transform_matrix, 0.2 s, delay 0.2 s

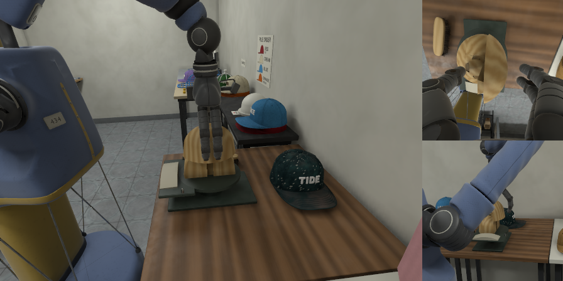R 671 -152 205, 1 2 -100, 17 -98 -2, 112, tips 0 -69 177, 15 66 179, -15 66 179. Base. Camera 723 -715 469, -7 90 -42, 100 7 -3
matrix: 0.985 0.174 0.005 0.671 0.173 -0.985 0.018 -0.152 0.008 -0.017 -1.000 0.205; gripper: 0.112; thumb: 0.000 -0.069 0.177; index: 0.015 0.066 0.179; middle: -0.015 0.066 0.179
base: 0.000 0.000 0.000

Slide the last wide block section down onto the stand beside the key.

matrix: 0.985 0.172 -0.013 0.668 0.173 -0.979 0.111 -0.137 0.007 -0.112 -0.994 0.201; gripper: 0.152; thumb: 0.000 -0.090 0.176; index: 0.015 0.088 0.178; middle: -0.015 0.089 0.178
